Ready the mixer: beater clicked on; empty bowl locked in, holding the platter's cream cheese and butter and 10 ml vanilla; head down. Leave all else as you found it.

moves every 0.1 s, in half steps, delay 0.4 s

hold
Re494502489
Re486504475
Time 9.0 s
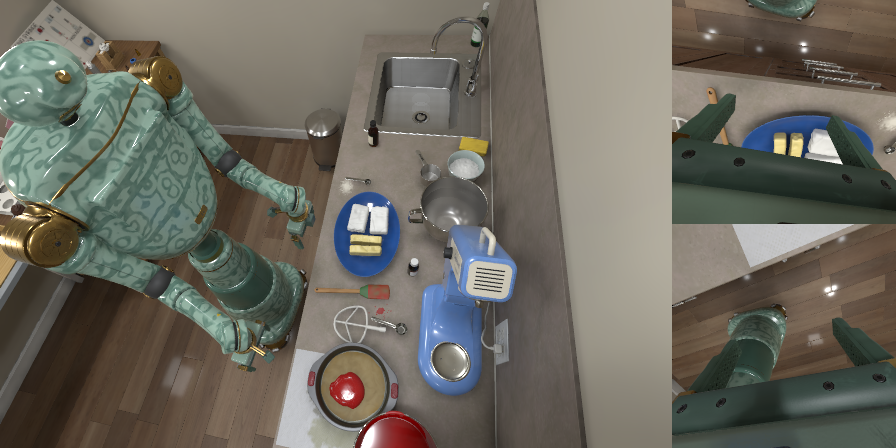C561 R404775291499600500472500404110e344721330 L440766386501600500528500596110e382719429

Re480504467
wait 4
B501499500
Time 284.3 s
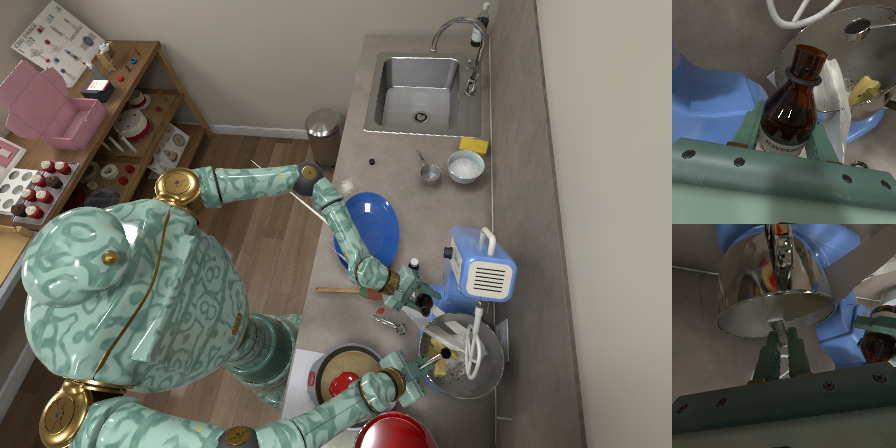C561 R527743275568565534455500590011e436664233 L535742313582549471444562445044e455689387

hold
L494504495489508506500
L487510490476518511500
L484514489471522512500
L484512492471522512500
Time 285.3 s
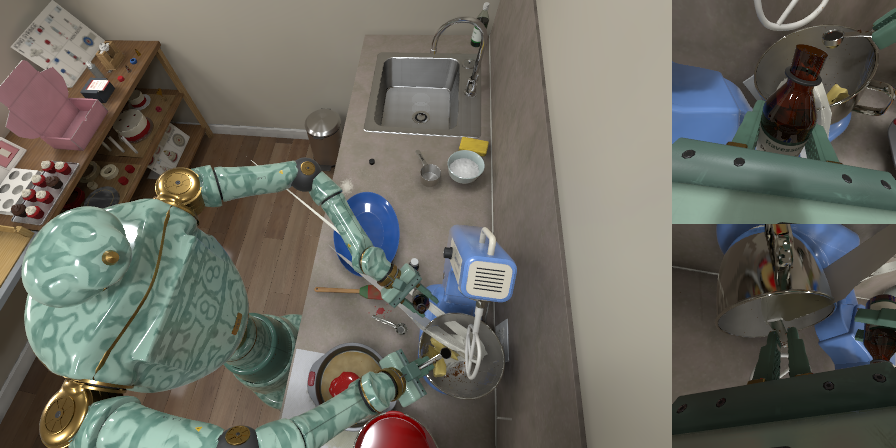C561 R527743275568565534455500590011e436664233 L532745311570547446429541443044e452691392

L483510491471520512500
L483508491470520510500
L482508489470520510500
L481508492471520512500
L484506492474520512500
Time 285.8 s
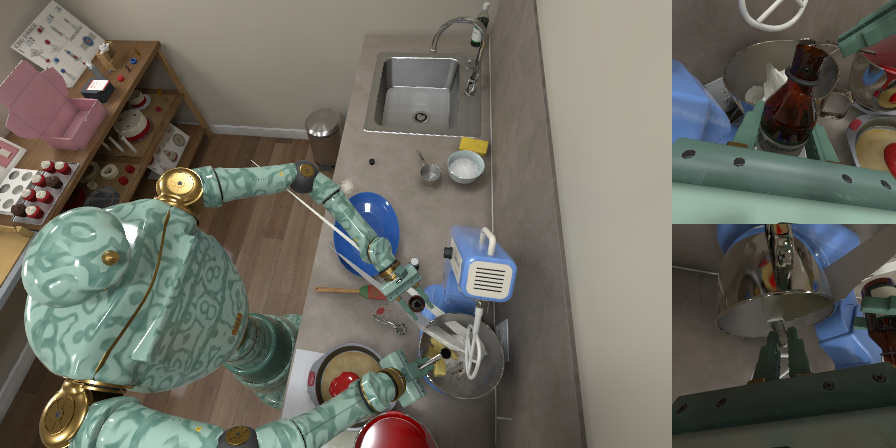C561 R527743275568565534455500590011e436664233 L528748308553537423415519451044e450696393

L488504494483514508500
L488506491
hold
hold
hold
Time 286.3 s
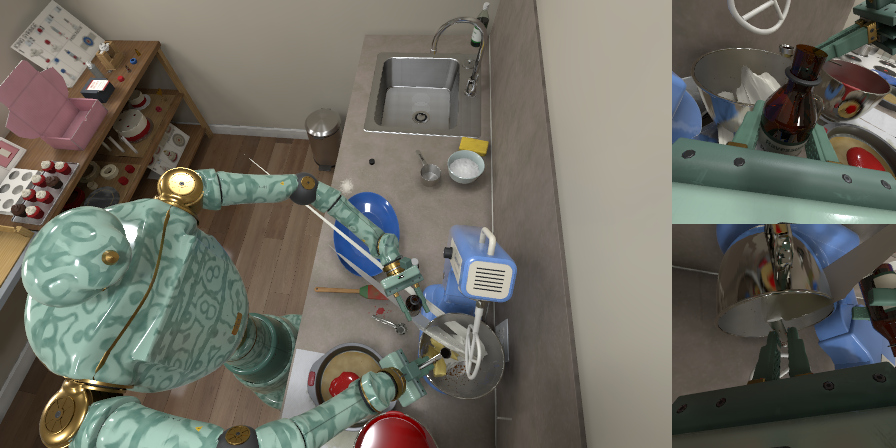C561 R527743275568565534455500589011e436664233 L525750307537521409407501463044e450702386

hold
hold
hold
hold
hold
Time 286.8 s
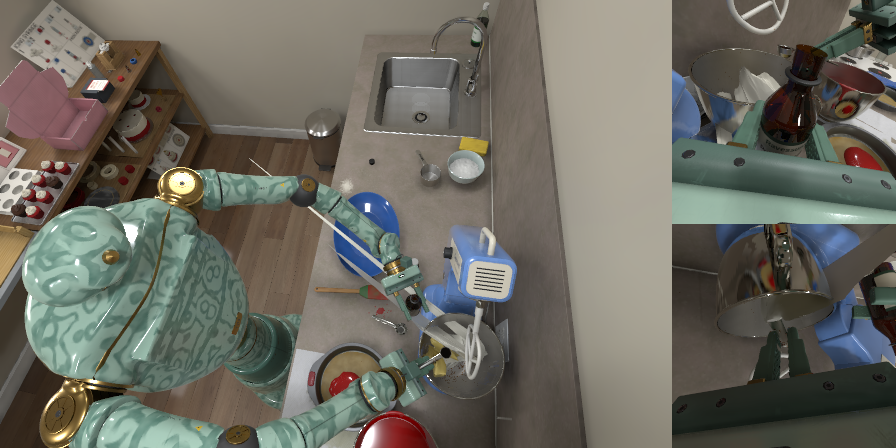C561 R527743275568565534455500590011e436664233 L525750307536521409407501463044e450702386

hold
hold
hold
hold
hold
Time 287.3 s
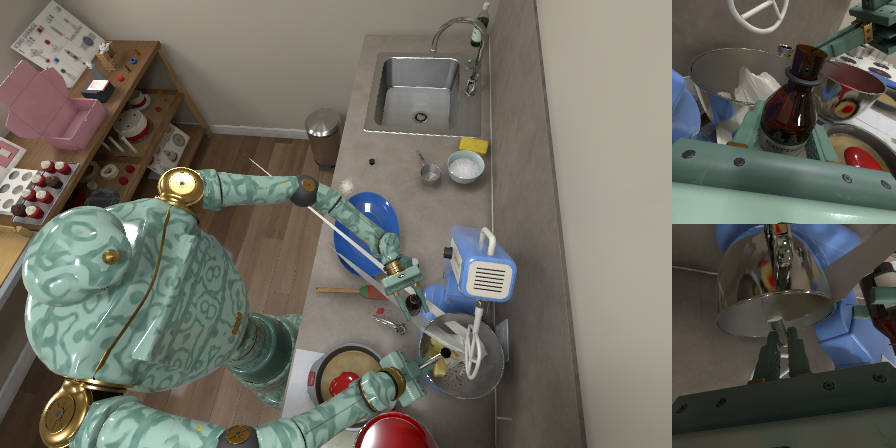C561 R527743275568565534455500590011e436664233 L525750307536521409407501463044e450702386

hold
hold
hold
hold
hold
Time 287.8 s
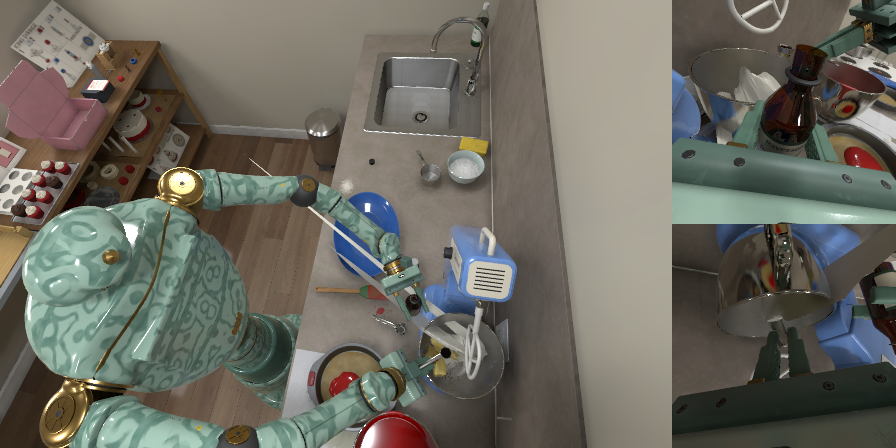C561 R527743275568565534455500590011e436664233 L525750307536521409407501463044e450702386

hold
hold
hold
hold
hold
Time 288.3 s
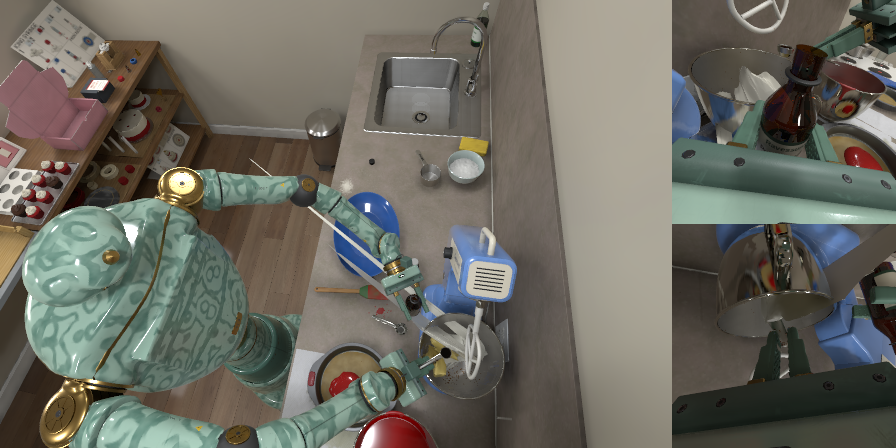C561 R527743275568565534455500590011e436664233 L525750307536521409407501463044e450702386

hold
hold
hold
hold
hold
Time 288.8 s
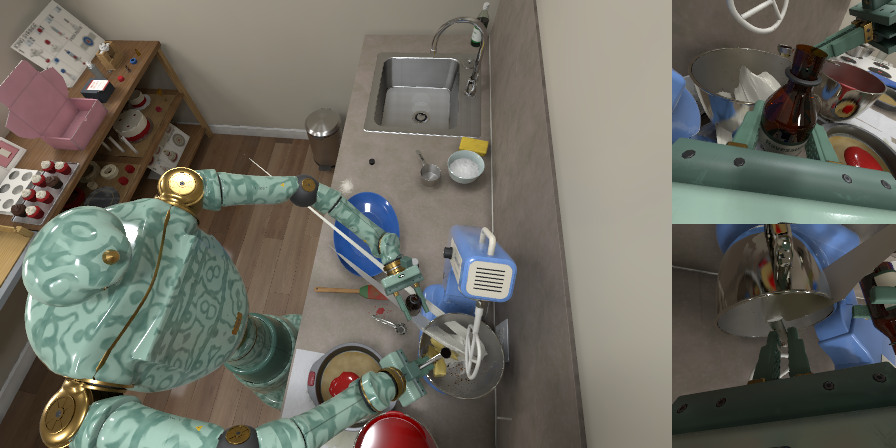C561 R527743275568565534455500590011e436664233 L525750307536521409407501463044e450702386

hold
hold
hold
hold
hold
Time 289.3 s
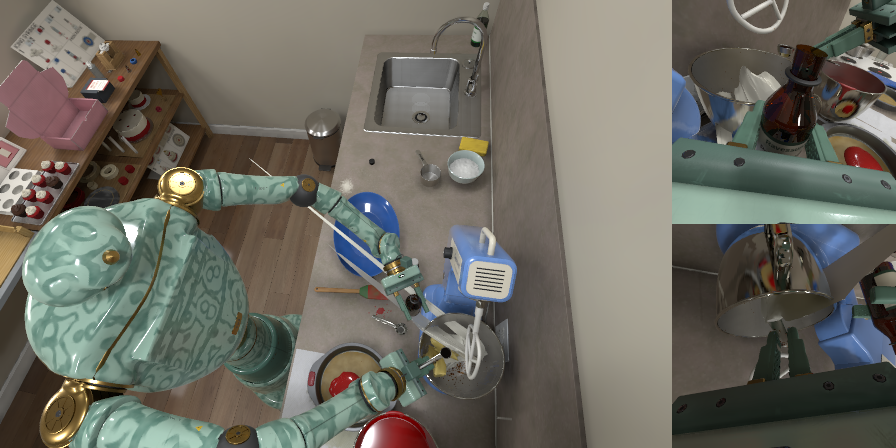C561 R527743275568565534455500590011e436664233 L525750307536521409407501463044e450702386

hold
hold
hold
hold
hold
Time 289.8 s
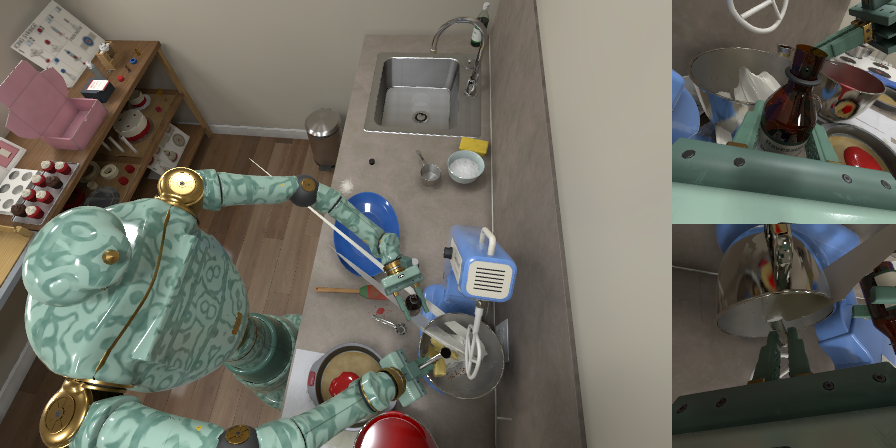C561 R527743275568565534455500590011e436664233 L525750307536521409407501463044e450702386

hold
hold
L501494502
L511484514
L517472519
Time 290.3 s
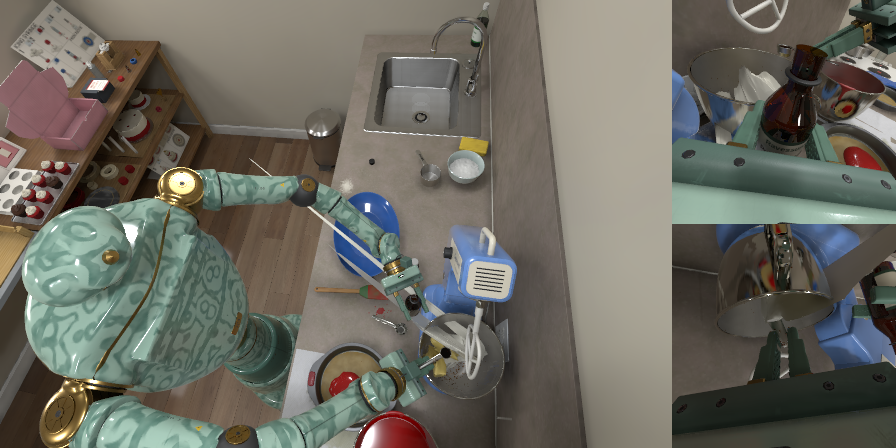C561 R527743275568565534455500590011e436664233 L525750307536521409407501463044e450702386

L515464519
L508458514
L504454509
L500468503
hold
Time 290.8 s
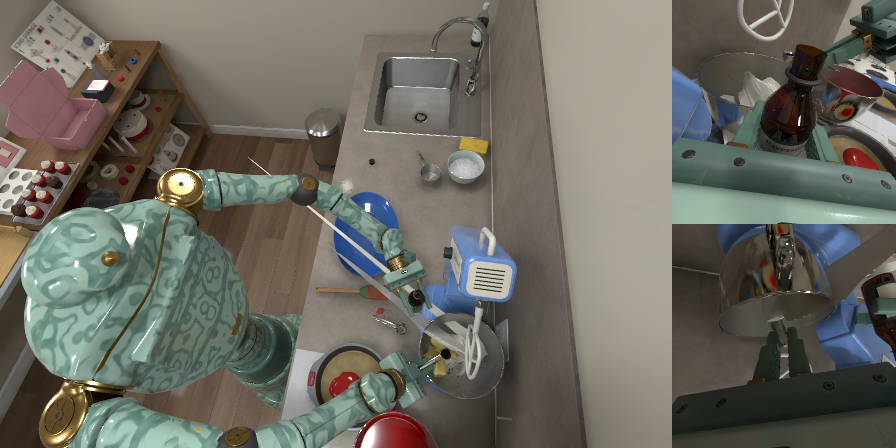C561 R527743275568564534455500590011e436664232 L527746310535521409407500464044e451699387

L499496498
hold
hold
hold
hold
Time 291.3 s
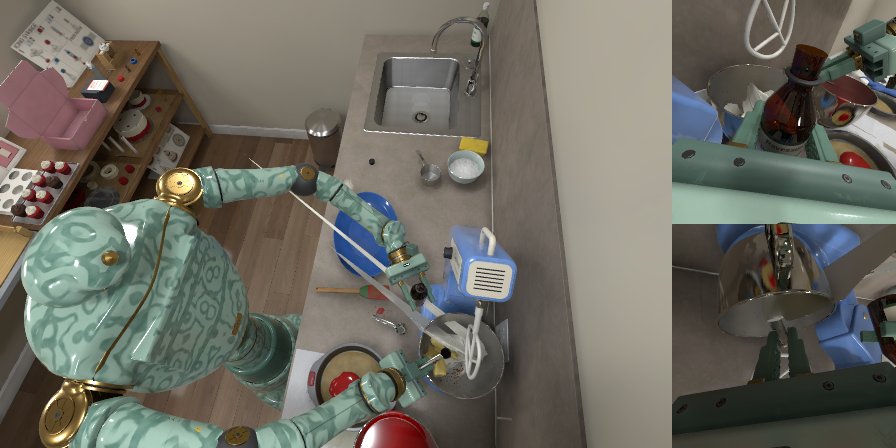C561 R527743275568564534455500590011e436664233 L528740311535521409407500464044e451695391

hold
hold
hold
hold
hold
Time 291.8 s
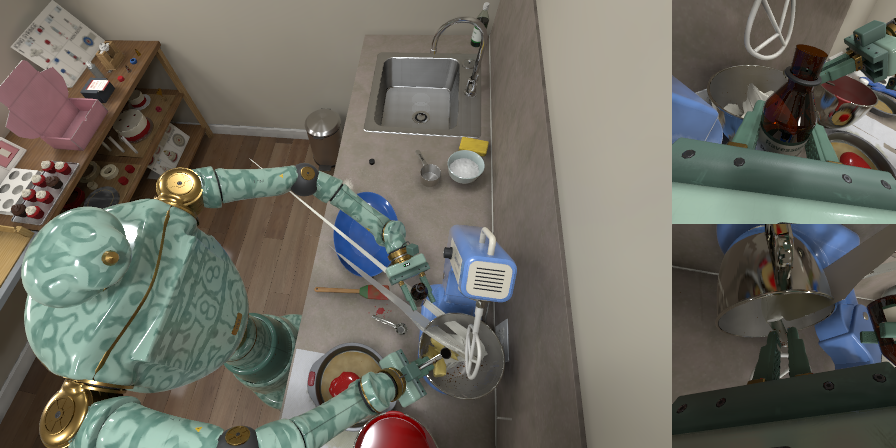C561 R527743275568564534455500590011e436664233 L528739311536521409407500464044e451695391

hold
hold
hold
hold
hold
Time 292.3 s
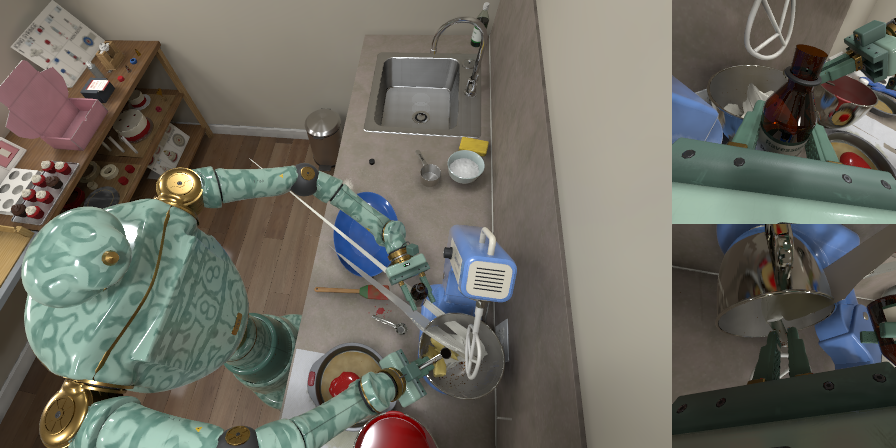C561 R527743275568564534455500590011e436664233 L528739311536521409407500464044e451695391

hold
hold
hold
hold
hold
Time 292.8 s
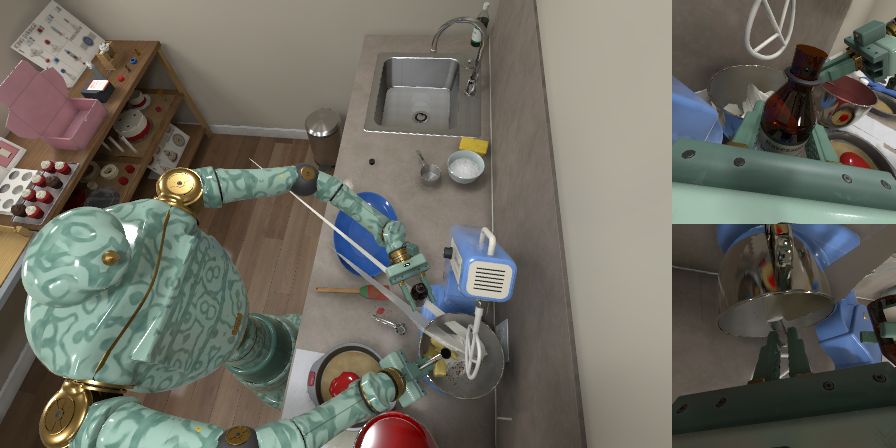C561 R527743275568565534455500590011e436664233 L528739311536521409407500464044e451695391

hold
hold
hold
hold
hold
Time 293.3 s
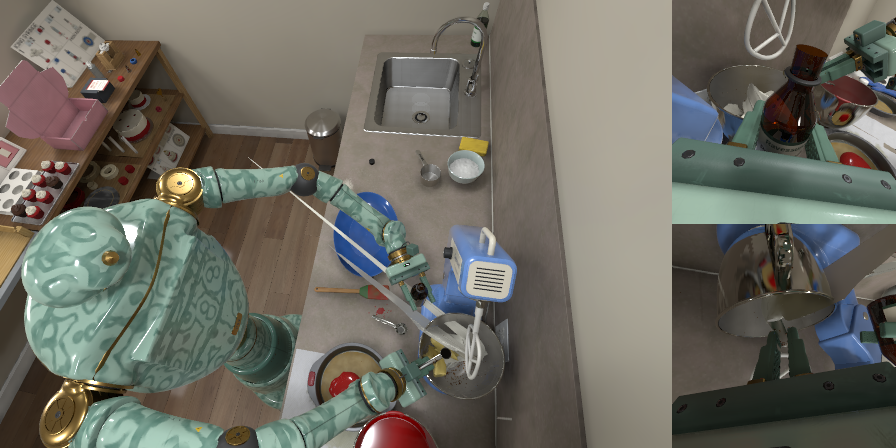C561 R527743275568565534455500590011e436664233 L528739311536521409407500464044e451695391

hold
hold
hold
hold
hold
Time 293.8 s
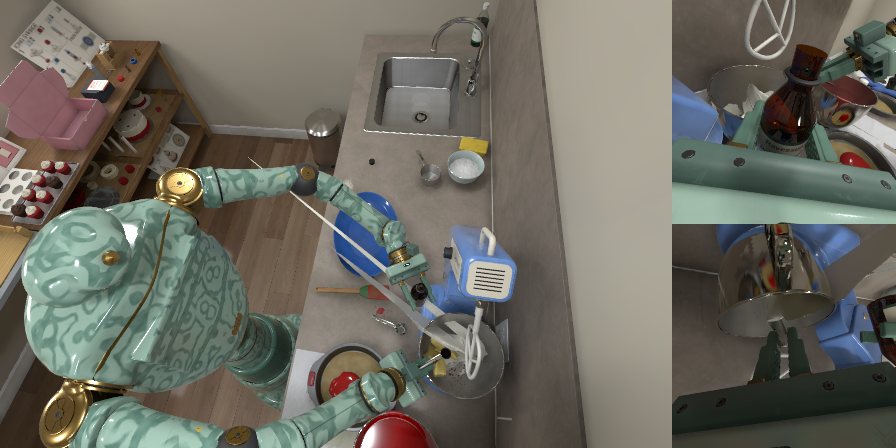C561 R527743275568565534455500590011e436664233 L528739311536521409407500464044e451695391

hold
hold
hold
hold
hold
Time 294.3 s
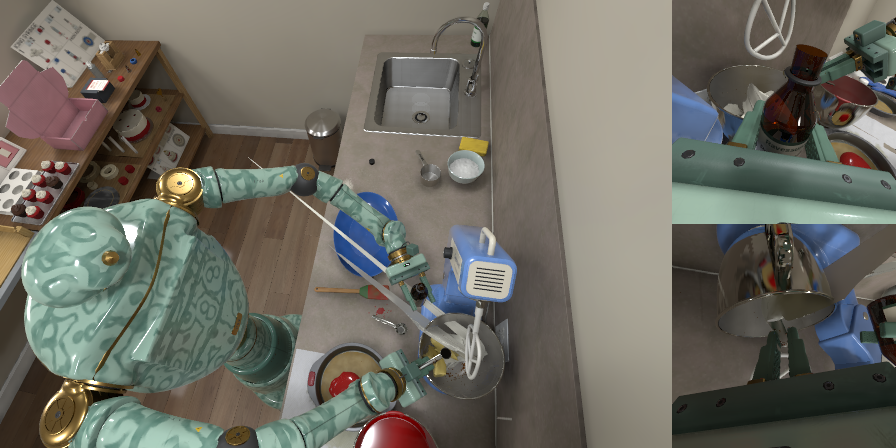C561 R527743275568565534455500590011e436664233 L528739311536521409407500464044e451695391

hold
hold
hold
hold
hold
